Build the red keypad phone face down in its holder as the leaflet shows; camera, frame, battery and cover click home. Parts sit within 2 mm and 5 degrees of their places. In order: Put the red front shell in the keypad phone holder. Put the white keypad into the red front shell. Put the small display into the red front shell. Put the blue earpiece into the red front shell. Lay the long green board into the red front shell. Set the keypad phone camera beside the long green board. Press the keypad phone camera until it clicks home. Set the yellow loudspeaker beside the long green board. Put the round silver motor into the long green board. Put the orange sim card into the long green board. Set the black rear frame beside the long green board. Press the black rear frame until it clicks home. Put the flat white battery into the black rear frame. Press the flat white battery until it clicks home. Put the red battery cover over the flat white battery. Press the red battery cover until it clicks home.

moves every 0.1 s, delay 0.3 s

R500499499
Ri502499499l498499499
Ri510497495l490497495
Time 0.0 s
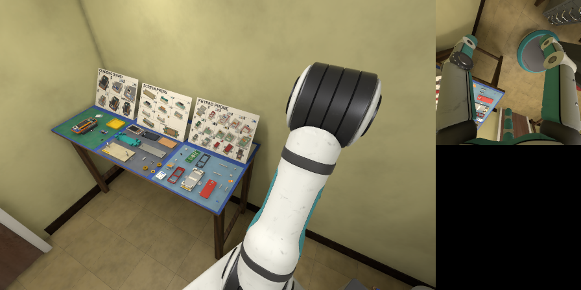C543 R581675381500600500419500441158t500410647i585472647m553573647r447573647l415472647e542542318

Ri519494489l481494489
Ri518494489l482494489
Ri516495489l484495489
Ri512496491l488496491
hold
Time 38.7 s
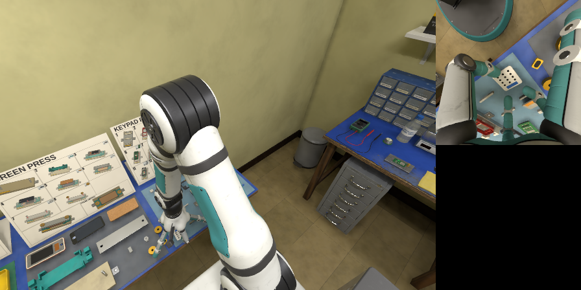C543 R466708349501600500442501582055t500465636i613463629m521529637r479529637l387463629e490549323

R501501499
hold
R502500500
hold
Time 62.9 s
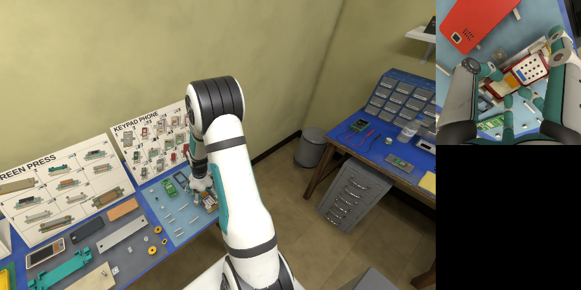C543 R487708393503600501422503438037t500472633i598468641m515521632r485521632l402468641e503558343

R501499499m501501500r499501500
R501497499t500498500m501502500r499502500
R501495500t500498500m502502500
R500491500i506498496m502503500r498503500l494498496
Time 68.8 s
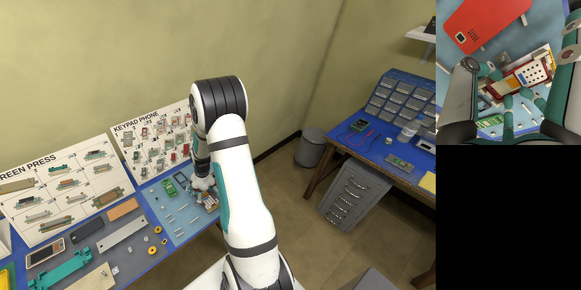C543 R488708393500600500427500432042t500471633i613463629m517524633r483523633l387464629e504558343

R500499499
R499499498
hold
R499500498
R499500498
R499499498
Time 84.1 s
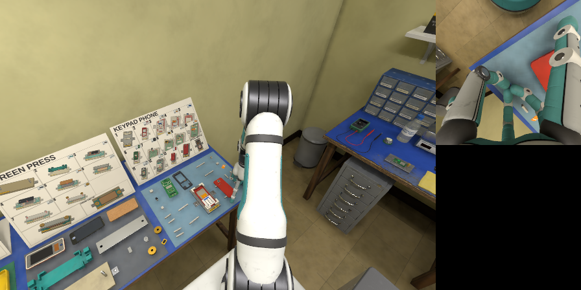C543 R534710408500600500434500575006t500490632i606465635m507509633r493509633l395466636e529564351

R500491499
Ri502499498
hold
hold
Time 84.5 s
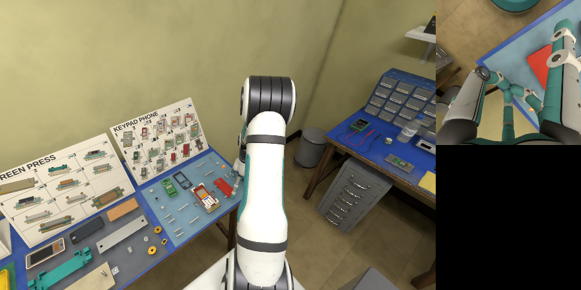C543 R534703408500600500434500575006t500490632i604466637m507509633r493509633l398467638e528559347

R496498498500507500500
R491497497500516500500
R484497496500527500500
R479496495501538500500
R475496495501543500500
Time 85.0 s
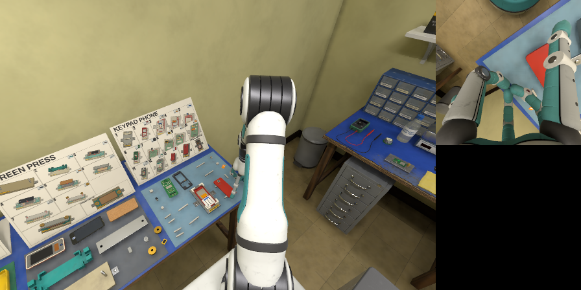C543 R533703408500600500437500577006t500490632i603466638m507509633r493509633l398467638e528559347

R474496495500545500500
R474497494500545500500
R475497494501545500500
R475498495501546500500
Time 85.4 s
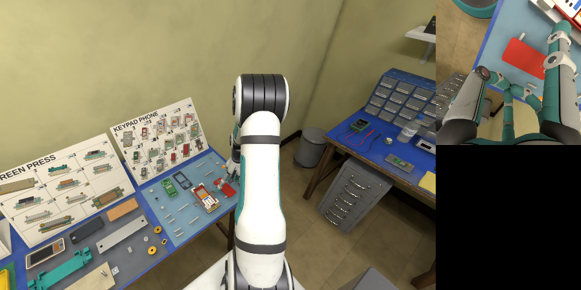C543 R524701407500600501483499599006t500490632i603466638m507509633r493509633l398467638e523557345

R474498495500546500500
R474499495500545501500
R475499495501545501500
R475499494501546500500
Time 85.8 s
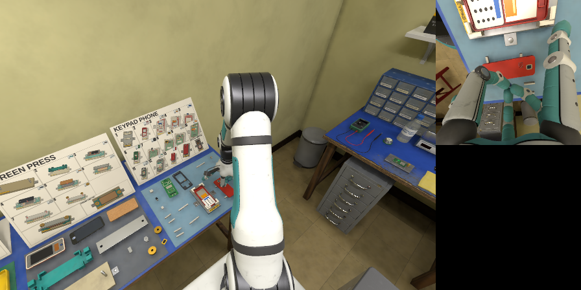C543 R513701405501600501549499587006t500490632i603466638m507509633r493509633l398467638e518556344

R474500494501546500500
R474501495501545501500
R475501495501545501500
R475501495501545501500
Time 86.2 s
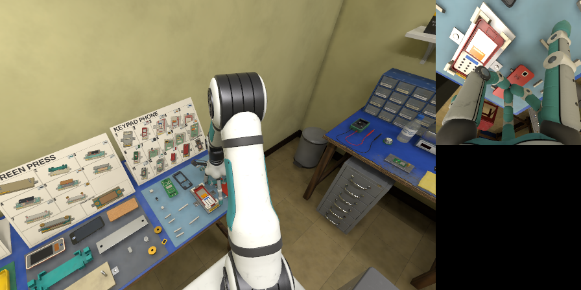C543 R502700403502600501593498536006t500490632i603466638m507509633r493509633l398467638e512556343

R475502495501544501500
R479503496501539500500
R483504496501532500500
R489504497501522501500
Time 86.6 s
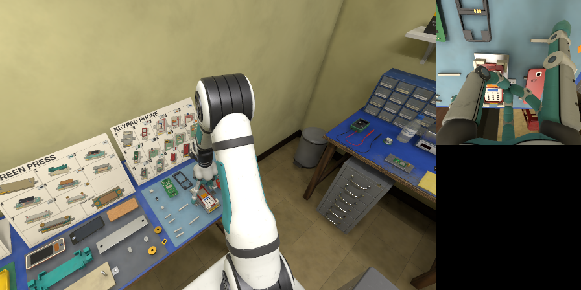C543 R490701401502600501595499470006t500490632i603466638m507509633r493509633l398467638e506556342

R495504498500513501500
R499505499500506500500
R500507500500502500500
R500507500
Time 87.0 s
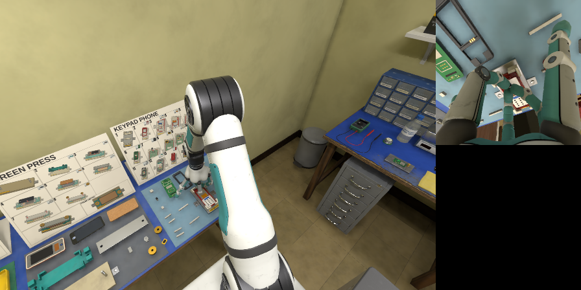C543 R483703399502600502570500429006t500490632i603466638m507509633r493509633l398467638e502558342

R501506499
hold
hold
hold
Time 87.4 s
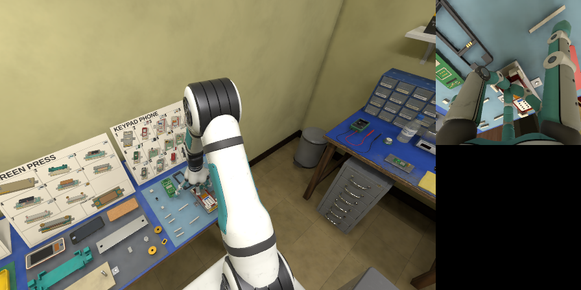C543 R482706399502600501566499425006t500490632i603466638m507509633r493509633l398467638e501560344

hold
hold
R501499500
hold
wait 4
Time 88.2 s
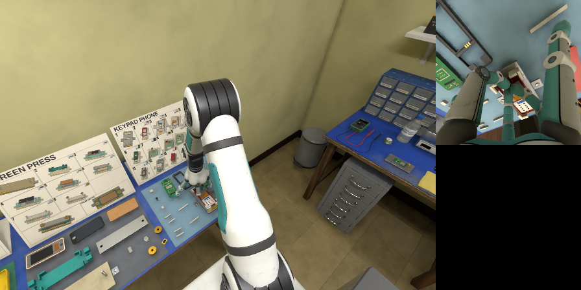C543 R482707399502600501566500425006t500490632i603466638m507509633r493509633l398467638e501560344

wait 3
R501501500501501499500
hold
R501502500
R501502500
hold
R501501500
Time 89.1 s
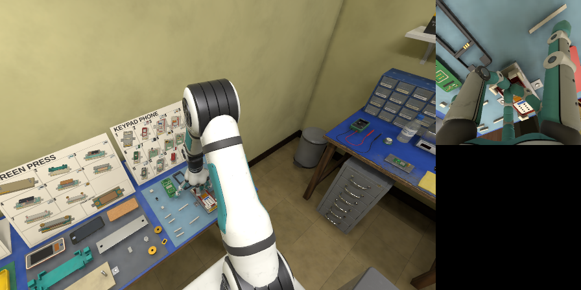C543 R482707400503600502566500425006t500490632i603466638m507509633r493509633l398467638e501560345

hold
hold
hold
Rt500501499i502500499m499499499r501499499
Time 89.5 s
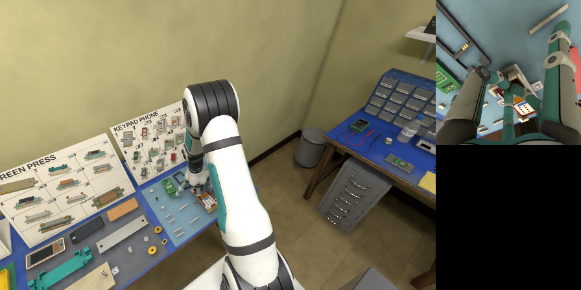C543 R482708400503600502566500425006t500491632i603466638m507509633r493510633l398467638e501561345

R500501499t500500501i501500500m500499500r500499500
R500500499t500499500m500501500r500501500
R501499499m501501500r499501500
R501498499t500498500m501502500
R501495499t500498500m501502500r499502500
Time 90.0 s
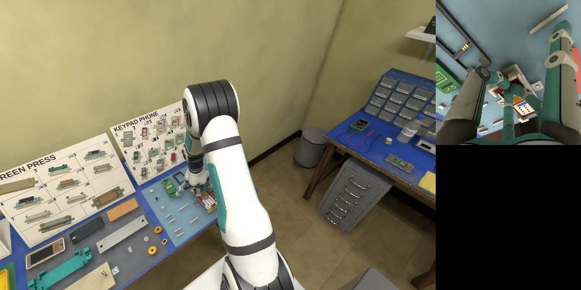C543 R482708400503600502566500425006t500491632i603466637m507509633r493510633l398467638e500561345

R501490500t500496501i504499497m501502500r499502500l497499498
R501485500i506498495l493498495
R501482499i508497493r499501500l492497494
R500482499t500499500i507498494l494498495
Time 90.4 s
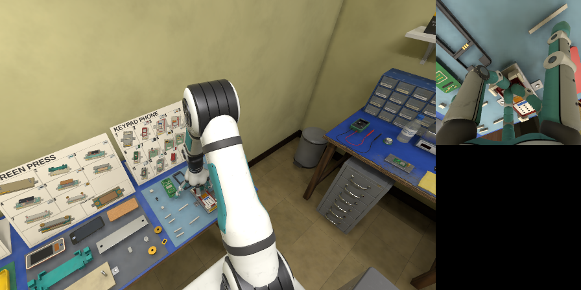C543 R482708400503600502566500425009t500489632i602467639m508510633r492511633l398467638e501561345

R500486500i507498494l497499497
R501492499i506498494l497499497
R501496500i504499496
Rl497499497
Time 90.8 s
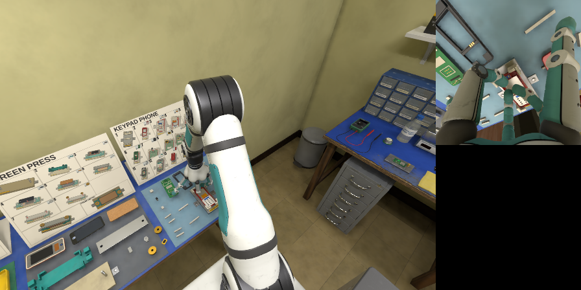C543 R482701400503600502566500425013t500486633i607465634m509511633r491512633l390464632e502557341

Ri504499496
Ri504499496l497499497
R500499499500499500500t500498500m501502500r499501500
R495500499500493500500t500495500m503505500r497504500
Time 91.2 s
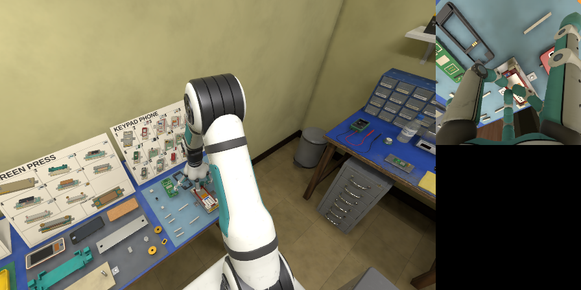C543 R482699400503600502566500425013t500485632i610464632m509512633r491512633l389464631e502556340

R488500500500485500500t500492500m505507500r495506500
R479500500499473500500t500490500m506508500r494508500
R471500500498462500500t500489500m506509500r493509500
R466500501498457501500t500489502m507510502r493510502
R465500501499455501500t500491503m506508504r494508504
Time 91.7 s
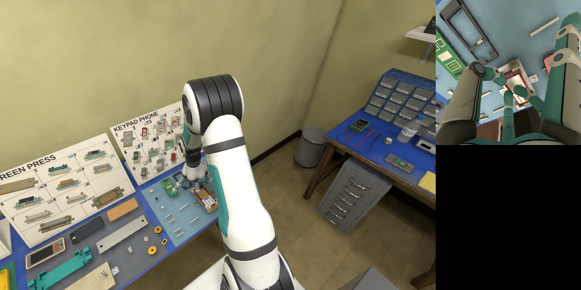C543 R480699400503600502574499432022t500481632i610464632m511515633r489515633l389464631e501556340

R465500501499455501500t500495503
R466500501499456501500
R471500501499461501500
R476500500499468501500
